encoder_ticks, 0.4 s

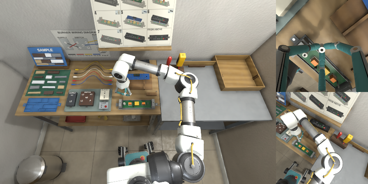R joints 93 22 -85 87 -92 95 -36, 533 21 66, 0 0 -100, 20 -98 0, 10, tips 0 -12 198, 9 5 199, -11 6 199. Torso joints 299. Camera 107 -12 953, 43 -6 -90, -15 -99 0
3106,2295,1084,3042,1002,3124,1641,10,0,-12,198,9,5,199,-11,6,199,299

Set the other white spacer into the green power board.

3101,2481,1100,3238,1021,3139,1652,0,0,-4,195,-3,-2,194,3,-1,194,299
